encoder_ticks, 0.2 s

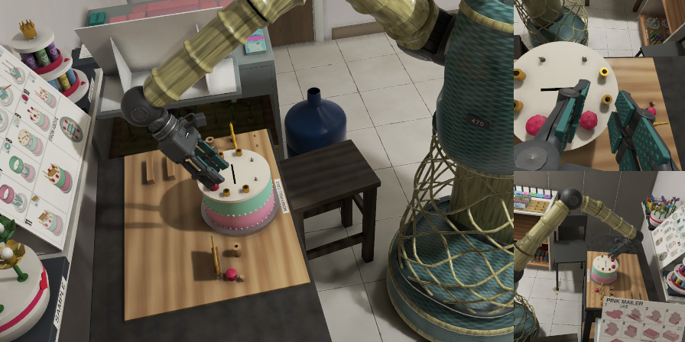R joints 136 2 -31 85 36 -89 19, 729 -403 188, -28 49 -83, 87 49 0, 35. Torso joints 521. Camera 1337 366 1104, -50 -52 -69, -64 76 -11
3593,2076,1690,3011,2454,1031,2260,35,521

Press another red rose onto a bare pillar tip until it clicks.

3588,2020,1693,3008,2487,1072,2301,35,522
